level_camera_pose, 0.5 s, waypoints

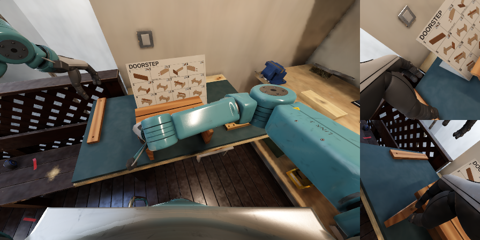R -127 415 218, -2 100 2, -64 -2 76, 7, tips 15 31 125, 15 62 125, 6 43 74. L -338 283 380, 0 100 0, -5 0 -100, 72, tips 15 -3 124, 21 -90 125, 4 -90 125. Base. Head 0 52. Camera 580, 0 78 62, 100 0 0
R468604305498600502436498576007t500500500i500500500m500500500 L416571345500600500495500400072t500500500i500500500m500500500 B500500500 E500500

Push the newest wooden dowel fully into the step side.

R469612304500600500435500576007 L415571345500600500495500400071 E500499
